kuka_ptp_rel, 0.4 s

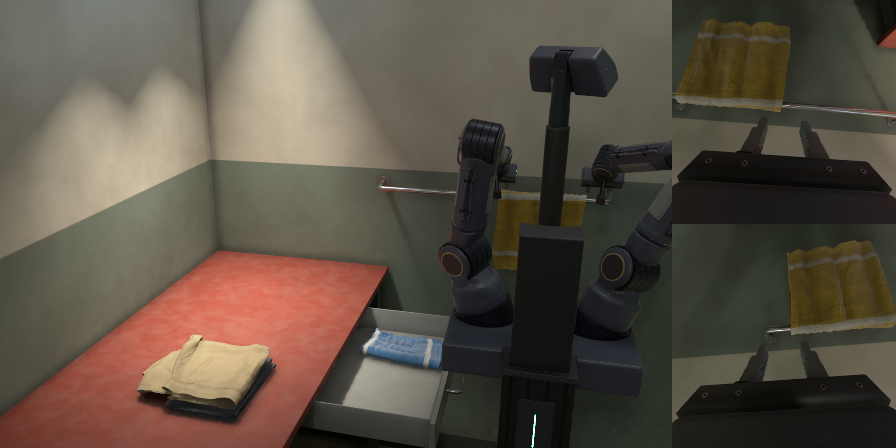R joints -39 -6 -7 123 -71 39 70, 452 -149 1231, 82 0 -57, 0 100 0, 46. L joints -121 30 -111 123 -4 17 15, 452 146 1230, 82 0 -57, 0 100 0, 46. Torso joints 582. Base. Camera -1594 61 1768, 91 27 -32, 28 -96 -2

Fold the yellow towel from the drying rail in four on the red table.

R: GRIP(46.5)
L: PTP_REL {A1 0.28, A2 -1.33, A3 -0.32, A4 -0.42, A5 -0.40, A6 1.63, A7 -0.81}
SET_base({forward 0.0, left -0.1, turn_left 0.05})
